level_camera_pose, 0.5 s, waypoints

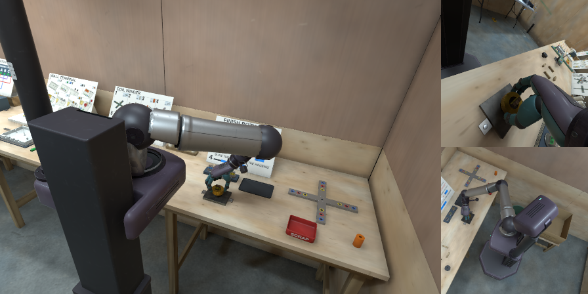R 39 739 910, -1 100 0, -100 -1 -5, 47, tips 16 16 124, 24 78 125, 6 78 126, -10 43 56, -22 42 50. Base. Camera 786, 3 50 87, 100 -7 0
R510685477499600500400499495047t500500500i500500500m500500500r500500500l500500500 B500500500

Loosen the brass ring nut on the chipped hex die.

R510685478500600500400500493061t500493500i500508500m500507500r500498506l500498505
